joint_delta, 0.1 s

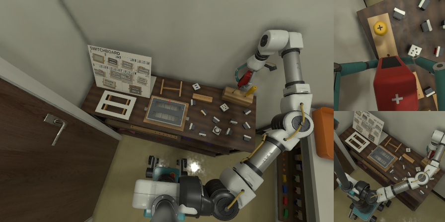R joints 116 45 -99 49 -85 104 63, 680 -411 203, -6 -3 -100, -50 87 1, 38, tips 0 -27 197, 28 12 199, -13 13 196. Torso joints 237. Base. Camera 163 -5 953, 36 4 -93, 9 -100 -1

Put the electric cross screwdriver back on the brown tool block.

R493505500509500493504485t500532489i457474480m530480485 B500500500
